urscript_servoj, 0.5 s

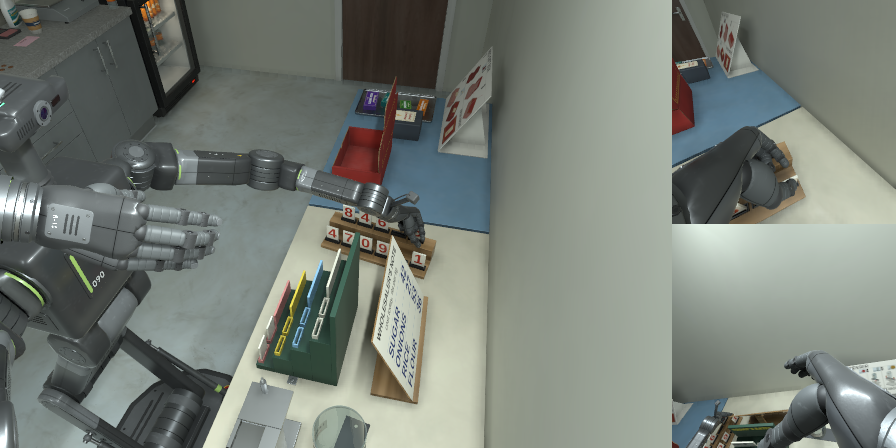R joints 112 38 -35 91 84 -101 87, 409 -153 730, 20 78 -60, 97 -23 3, 96, tips 15 -12 123, 21 106 124, 4 106 125, -13 107 122, -28 104 102. L joints 62 40 -58 51 34 -57 106, 681 463 131, 49 -24 -84, -23 -96 14, 8, tips 15 -30 124, 15 -63 126, 6 -43 74, -10 -40 66, -22 -39 59. Torso joints 382. Base. Camera 710 -496 1106, -20 69 -70, 96 27 -1
servoj([1.9582, 0.6662, -0.6067, 1.5898, 1.4652, -1.7580, 1.5263]) # right
rq_move(0) # right
set_thumb([0.015, -0.012, 0.123]) # right
set_index([0.021, 0.106, 0.124]) # right
set_middle([0.004, 0.106, 0.125]) # right
set_ring([-0.013, 0.107, 0.122]) # right
set_little([-0.028, 0.104, 0.102]) # right
servoj([1.0797, 0.7046, -1.0153, 0.8966, 0.5944, -1.0014, 1.8483]) # left
rq_move(234) # left
set_thumb([0.015, -0.030, 0.124]) # left
set_index([0.015, -0.063, 0.126]) # left
set_middle([0.006, -0.043, 0.074]) # left
set_ring([-0.010, -0.040, 0.066]) # left
set_little([-0.022, -0.039, 0.059]) # left
set_torso([0.382])
set_base([0.000, 0.000, 0.0000])

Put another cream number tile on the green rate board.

servoj([1.9578, 0.6666, -0.6065, 1.5911, 1.4655, -1.7579, 1.5270]) # right
servoj([1.0311, 0.6298, -1.0559, 0.7339, 0.5650, -0.8476, 1.8864]) # left
rq_move(233) # left
set_index([0.015, -0.064, 0.126]) # left
set_middle([0.006, -0.043, 0.073]) # left
set_ring([-0.010, -0.041, 0.066]) # left
set_little([-0.021, -0.039, 0.059]) # left
set_base([0.000, 0.000, 0.0001])
